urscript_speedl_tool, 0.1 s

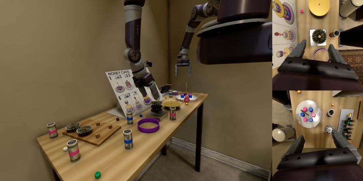R 387 111 1027, -13 97 -20, -85 -1 52, 94. L 62 161 611, 34 90 27, 62 0 -78, 76. Base. Camera 1097, -1 21 98, 100 7 0

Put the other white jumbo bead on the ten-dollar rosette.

speedl(in_tool([0.000, 0.000, 0.000, 0.00, 0.00, 0.00]), a=5) # right
rq_move(0) # right
speedl(in_tool([-0.172, -0.035, -0.085, 0.32, 0.01, -0.62]), a=5) # left
rq_move(49) # left
set_base([0.000, 0.000, 0.00])
